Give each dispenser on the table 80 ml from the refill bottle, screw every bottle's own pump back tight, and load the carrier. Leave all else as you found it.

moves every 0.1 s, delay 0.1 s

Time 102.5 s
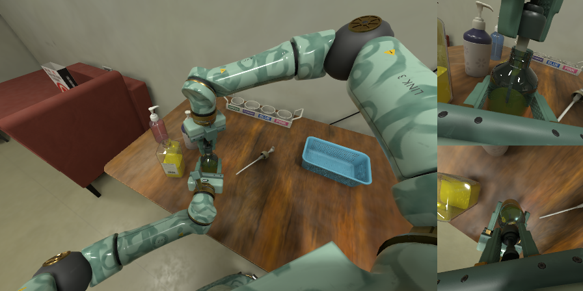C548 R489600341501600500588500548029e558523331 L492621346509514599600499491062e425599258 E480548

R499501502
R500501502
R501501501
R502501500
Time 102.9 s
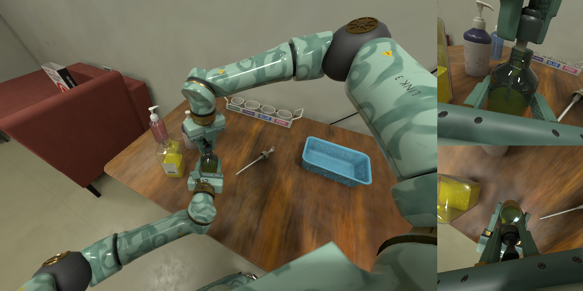C548 R489601342500600500588500548029e558524331 L492621346509514599600499491062e425599258 E480548

R502501499
R501502498
R500502497
R499502498
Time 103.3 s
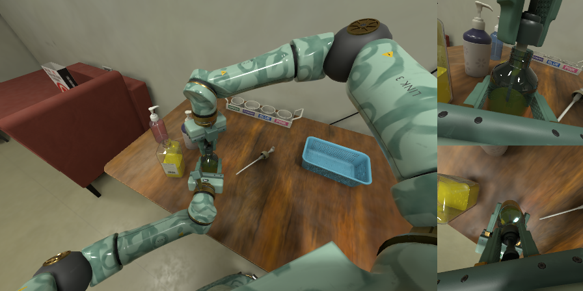C548 R490601342500600500588500548029e558524331 L492621346509514599600500491062e425599258 E480548

R499502500
hold
hold
hold
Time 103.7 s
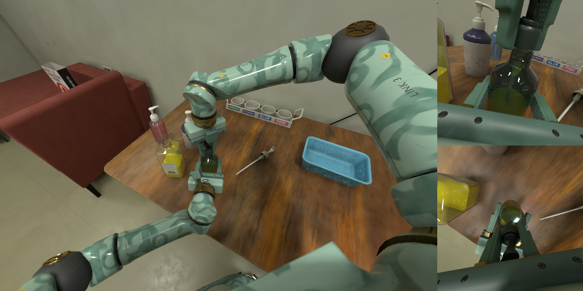C548 R490602342500600500588500548029e558525331 L492621346509514599600500491062e425599258 E480548

hold
R500501500
R500503500
R500504499
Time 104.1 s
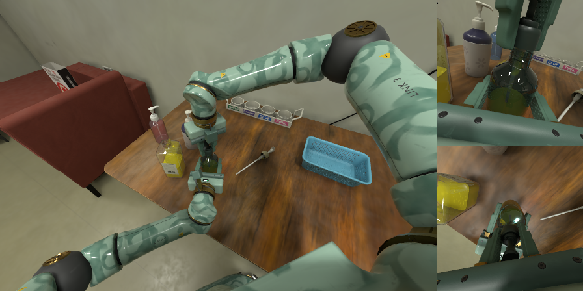C548 R490602342500600500588500548029e558525331 L492621346509514599600499491062e425599258 E480548

R500499499
hold
hold
R500500500
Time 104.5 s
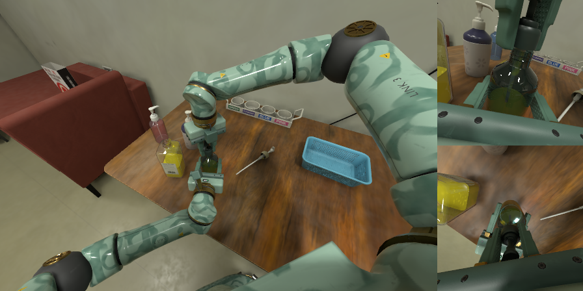C548 R490602341500600500588500548029e558525331 L492621346509514599600499491062e425599258 E480548

L500500500500500500500
hold
hold
R500501499
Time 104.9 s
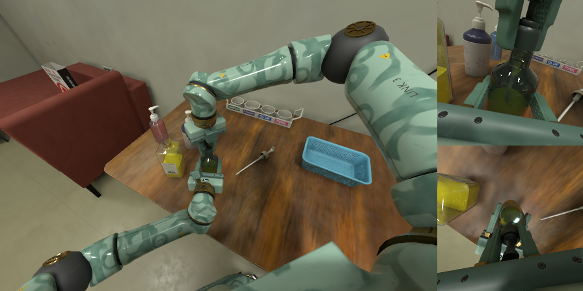C548 R490602342500600500588500548029e558525331 L492621346509514598600499491062e425599258 E480548

R500503499
R500504499
hold
hold
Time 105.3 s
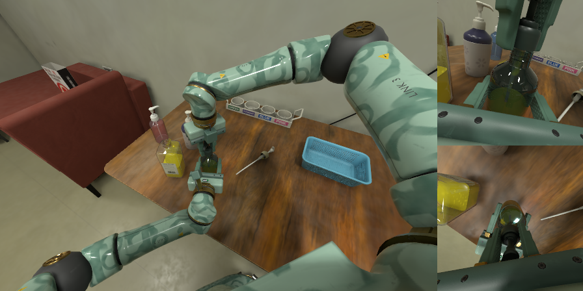C548 R489602342500600500588500548029e557525331 L492621346509514599600499491062e425599258 E480548

R500503500
hold
R501503500
hold
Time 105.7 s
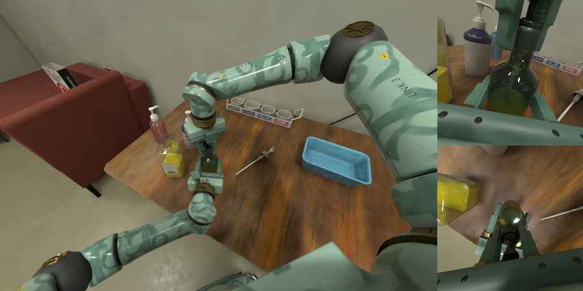C548 R489602342501600500588500548029e557525331 L492621346509514599600499491062e425599258 E480548

R501502499
R501503498
hold
R500503498
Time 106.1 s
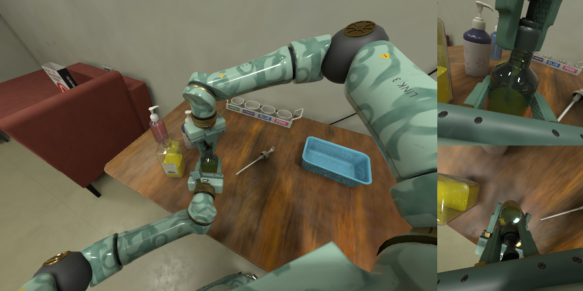C548 R490602342500600500588500548029e558525331 L492621346509514599600499491062e425599258 E480548

R499503498
hold
R499503499
R499503500499500501500 L501499500
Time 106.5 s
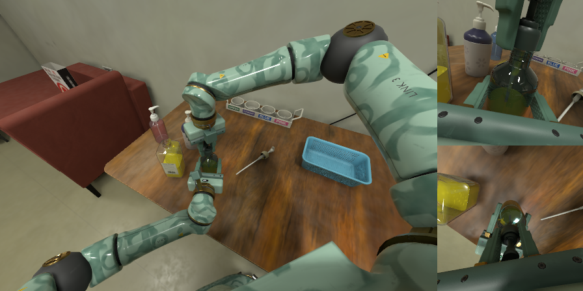C548 R489602342501600501588499548029e557525331 L492621346509514599600499491062e425599258 E480548

hold
R500503500
R500503501
R500502501
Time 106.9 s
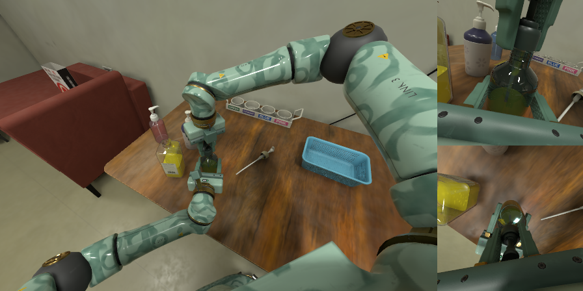C548 R489602342500600500588500548029e557525331 L492621346509514599600499491062e425599258 E480548

R501503501
R501503501
R502502500
hold
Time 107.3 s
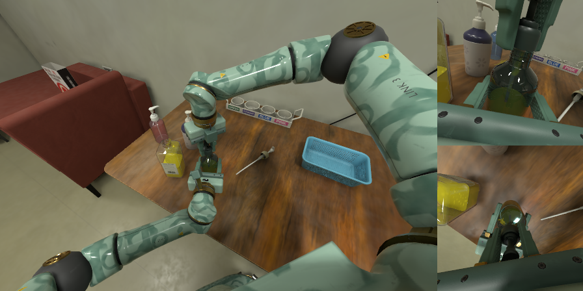C548 R490602342500600500588500548029e558525331 L492621346509515598600499491062e425599258 E480548

R502503499
hold
R501503498
R501503498
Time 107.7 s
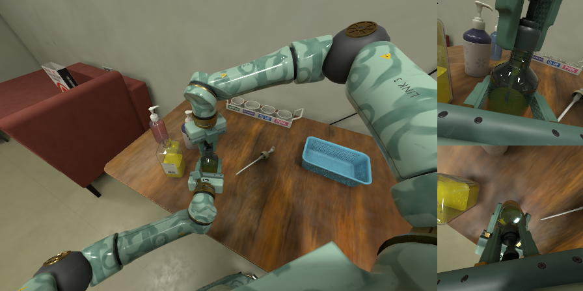C548 R490602342500600500588500548029e558525331 L492621346509514599600500491062e425599258 E480548

R501503497
R500503497
R500503496
R499503496
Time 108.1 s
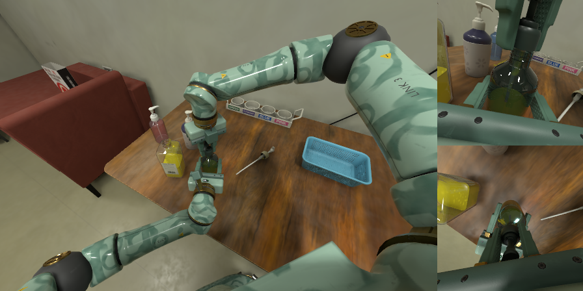C548 R490602341500600501588500548029e558525331 L492621346509514599600499491062e425599258 E480548

hold
R498503497
hold
R498503498
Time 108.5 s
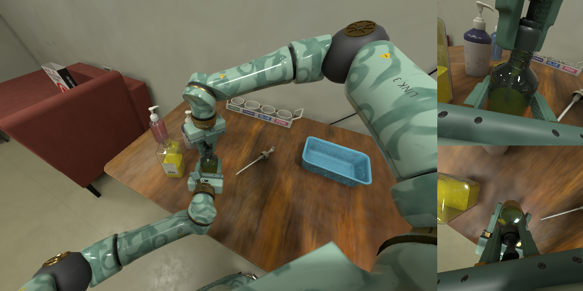C548 R489602341500600501588500548029e558525331 L492621346509514599600499491062e425599258 E480548

R497503499
hold
R498503499
R498503500
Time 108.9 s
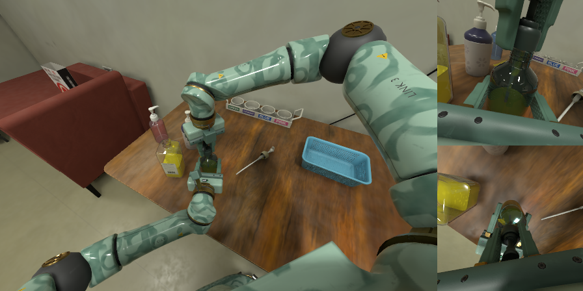C548 R489602341501600500588499548029e557525331 L492621346509514599600498491062e425599257 E480548

R497502501
R498502501
R498502502
R499503502
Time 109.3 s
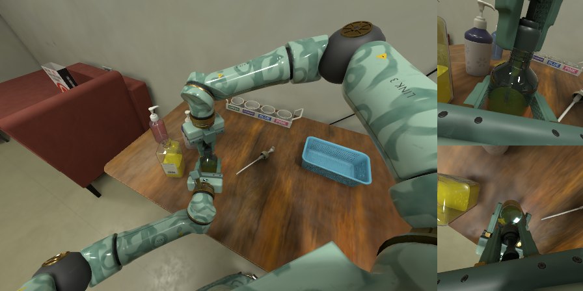C548 R489602342501600500588499548029e556525331 L492621346509515598600498491062e425599258 E480548

R500503503
R500502503 L502499499
R501502503
R502503502
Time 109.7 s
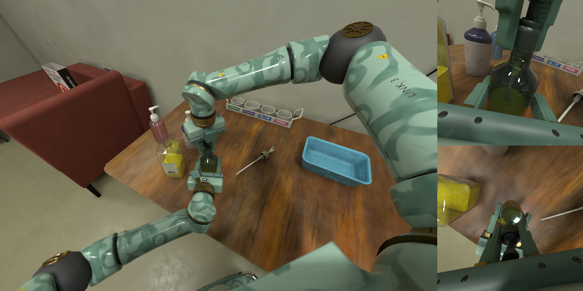C548 R489602342500600499588500548029e557525331 L492621347509515598600499491062e425599258 E480548

R502502502
R503502501
R503503500
R502503499
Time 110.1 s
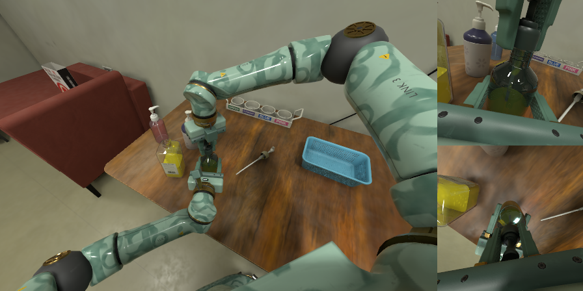C548 R490602342500600499588500548029e558525331 L492621347509515598600500491062e425599258 E480548

R502503498
R503503497
hold
R503503497
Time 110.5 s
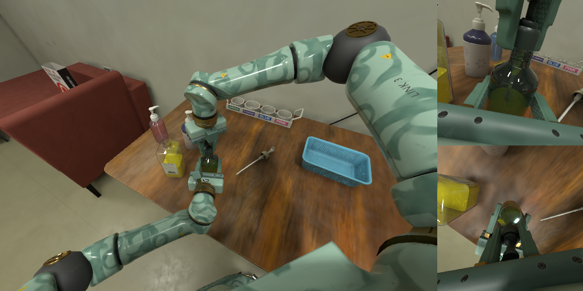C548 R490602342499600500588500548029e559525331 L492621346509514599600500491062e425599258 E480548

R502503496
R502503496
R502503496
R501503496
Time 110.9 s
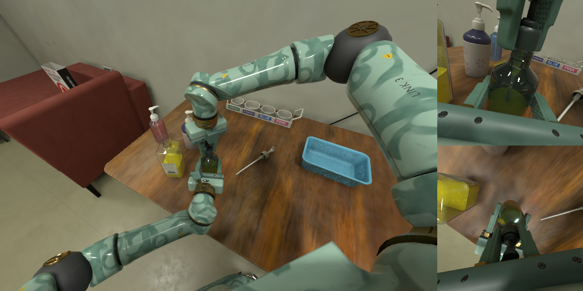C548 R490602341499600501588500548029e559525331 L492621346509514599600500491062e425599258 E480548

R500503496
R499503496
R499503497
R498503497
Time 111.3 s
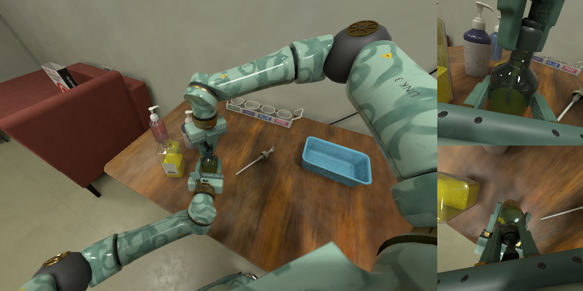C548 R490602341500600501588500548029e558525331 L492621346509514599600499491062e425599258 E480548

hold
R498503497
R497503498
hold
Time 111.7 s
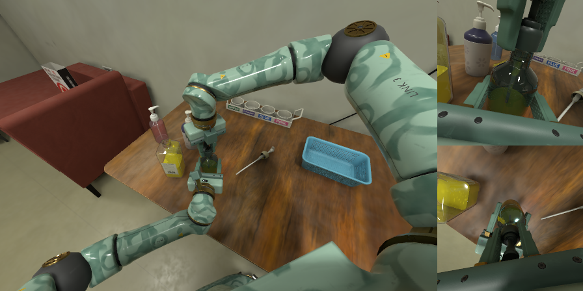C548 R489602341500600501588499548029e558525331 L492621346509514599600498491062e425599257 E480548

R496503498
R496503499
R496503500
hold
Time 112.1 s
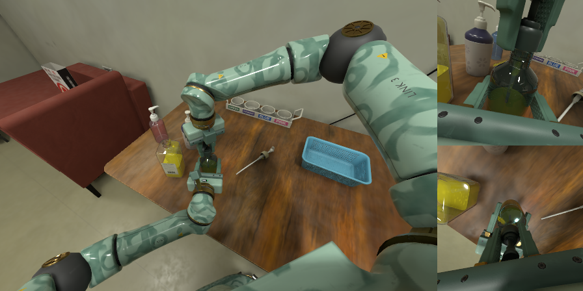C548 R489602341501600500588499547029e556525331 L491621346509514599600498491062e425599257 E480548

R498502500
R500502500
R501502500500501501500
R502502500
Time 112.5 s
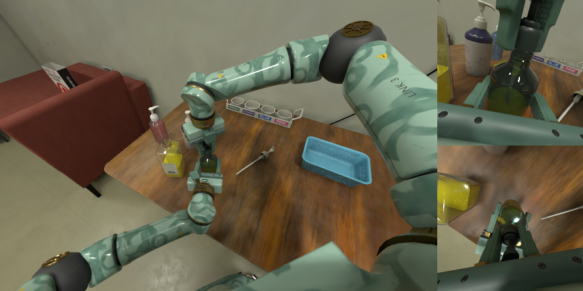C548 R489602341501600500588500547029e557525331 L492621346509515598600498491062e425599258 E480548

R502503500
R502503500
R502503499
hold
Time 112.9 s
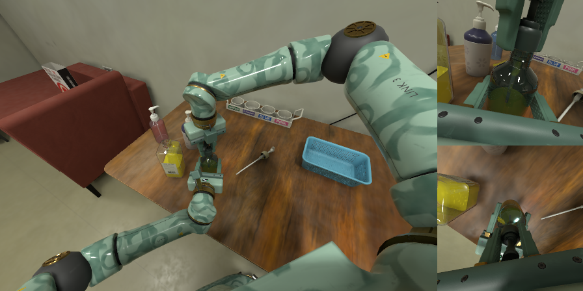C548 R490602341500600500588500547029e558525331 L492621346509515598600500491062e425599258 E480548

R500503501
R500503501499501500500
R501503502
hold
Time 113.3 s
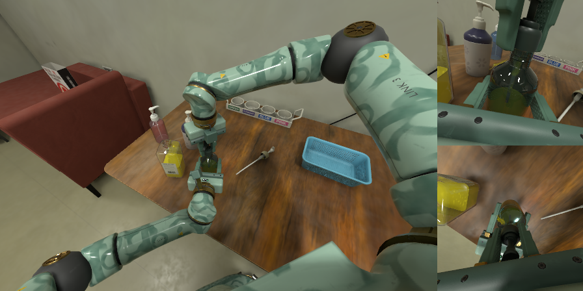C548 R490602342500600500589500546029e558525331 L492621346509515598600499491062e425599258 E480548

R501503502
R501503502
R502503503
hold
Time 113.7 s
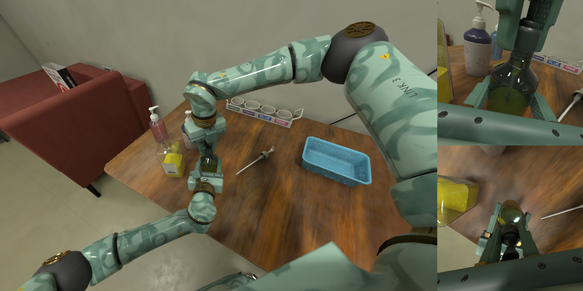C548 R490602342500600499589500546029e558525331 L492621346509515598600500491062e425599258 E480548

R503503502
R503503501
R504503501
hold
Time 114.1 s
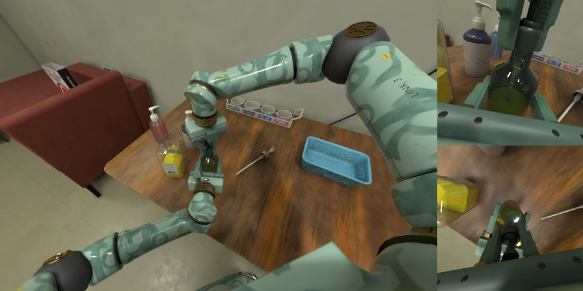C548 R490602342500600499589500546029e559525331 L492621347509515598600500491062e425599258 E480548

R503502500
R501500499
R500501499
R500502499
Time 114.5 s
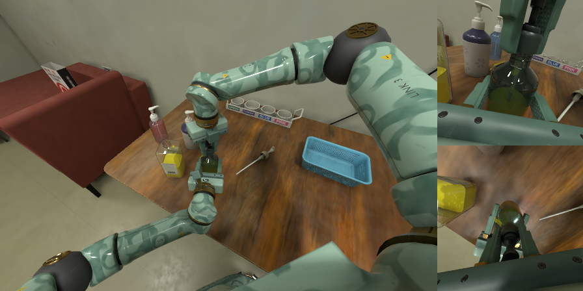C548 R491603342500600500589500546029e559525331 L492621346509514599600500491062e425599258 E480548

R500503499500500501500
R500503499
R500503500
R500503500
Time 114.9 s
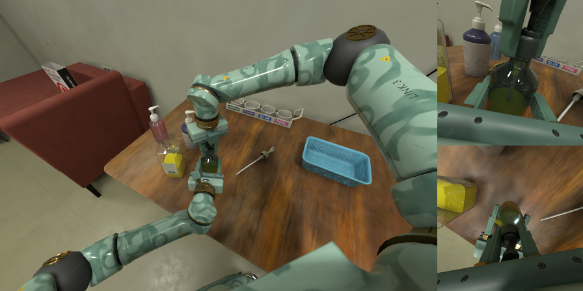C548 R491604342499600500589501546029e559526331 L492621346509514599600500491062e425599258 E480548

R500503499
R500503499
R500503499
R500503500
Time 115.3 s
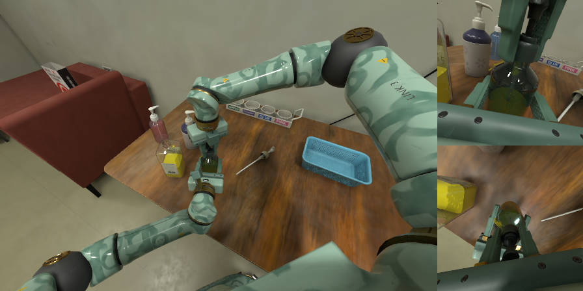C548 R491606342499600499589501546029e559527331 L492621346509514599600500491062e425599258 E480548

R501503500
R501504500
hold
R500504500
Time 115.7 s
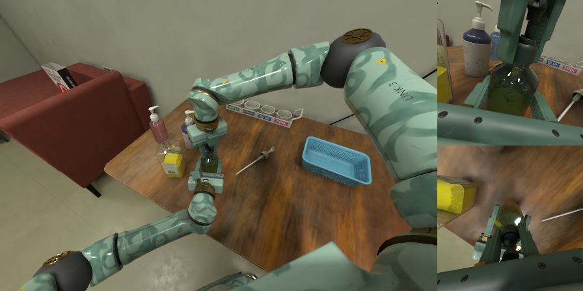C548 R491606342499600499589501546029e559527332 L492621346509514599600499491062e425599258 E480548

R500504499499500500500
R501503499
R501503499
R500500500500500500500 L500500500500500500500
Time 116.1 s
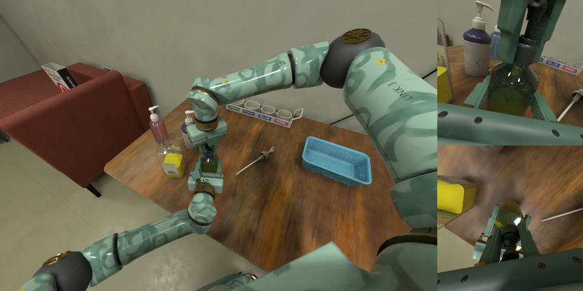C548 R491606342499600499589501546029e559527331 L492621346509514599600499491062e425599258 E480548

hold
hold
hold
hold
